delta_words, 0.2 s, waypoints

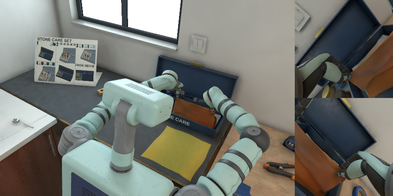R 355 730 941, 7 99 12, 51 -14 85, 0, tips 13 33 105, 18 42 106, 4 40 105. L 191 725 1056, 7 99 12, -52 14 -84, 0, tips 14 -30 105, 18 -41 105, 4 -38 104. Base. Camera 849, 2 57 82, 100 -3 0

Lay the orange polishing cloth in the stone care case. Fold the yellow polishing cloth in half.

R left 2 up 2 near 3 tipaway 0 open 1t505539475i497474485m501487492 L left 5 near 7 tipaway 0t505461477i496527483m500511493 B500500500
